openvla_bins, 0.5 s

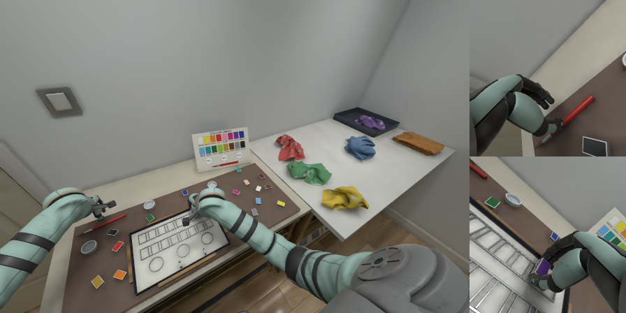R -157 211 653, -20 76 62, -48 -62 61, 27, tips 13 20 104, 17 59 105, 4 59 105. L -469 206 601, -4 78 62, 58 53 -62, 27, tips 13 -20 104, 18 -59 105, 3 -59 105. Base. Camera 627, 4 -78 -62

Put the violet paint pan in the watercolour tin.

132 134 132 127 136 118 36 128 127 128 128 129 128 128 129 128 130 147 144 128 128 128 86 128 128 128 128 128 128 128 128 128 128 128 128
